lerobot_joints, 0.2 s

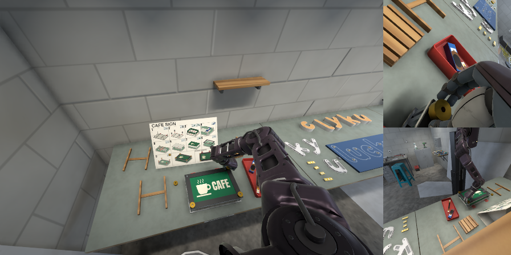R joints 66 48 -124 70 62 -66 150, 406 -435 896, -1 0 -100, -26 -96 1, 26, tips 13 20 105, 21 57 106, 5 60 105, -8 35 48, -18 35 43. Torso joints 878. Base. Head -28 42. Camera 125 -42 1606, 66 -34 -67, -47 -89 0
{"j1.pos": 66.2, "j2.pos": 48.4, "j3.pos": -123.8, "j4.pos": 69.5, "j5.pos": 61.5, "j6.pos": -66.3, "j7.pos": 150.3, "grip.pos": 32, "thumb_x.pos": 13.0, "thumb_y.pos": 20.0, "thumb_z.pos": 104.6, "index_x.pos": 21.1, "index_y.pos": 57.3, "index_z.pos": 105.7, "middle_x.pos": 5.0, "middle_y.pos": 59.6, "middle_z.pos": 105.3, "ring_x.pos": -8.4, "ring_y.pos": 35.0, "ring_z.pos": 47.9, "little_x.pos": -18.3, "little_y.pos": 34.6, "little_z.pos": 43.3, "t1.pos": 877.8, "forward.pos": 0.0, "left.pos": 0.0, "turn_left.pos": 0.0, "pan.pos": -27.7, "tilt.pos": 42.0}

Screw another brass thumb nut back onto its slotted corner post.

{"j1.pos": 64.3, "j2.pos": 55.9, "j3.pos": -122.2, "j4.pos": 81.0, "j5.pos": 38.4, "j6.pos": -59.2, "j7.pos": 141.0, "grip.pos": 33, "thumb_x.pos": 13.2, "thumb_y.pos": 20.2, "thumb_z.pos": 104.5, "index_x.pos": 20.1, "index_y.pos": 59.3, "index_z.pos": 105.7, "middle_x.pos": 4.9, "middle_y.pos": 59.7, "middle_z.pos": 105.3, "ring_x.pos": -8.4, "ring_y.pos": 34.0, "ring_z.pos": 51.9, "little_x.pos": -18.3, "little_y.pos": 34.6, "little_z.pos": 44.3, "t1.pos": 877.6, "forward.pos": 0.1, "left.pos": -0.1, "turn_left.pos": 0.0, "pan.pos": -27.7, "tilt.pos": 42.0}
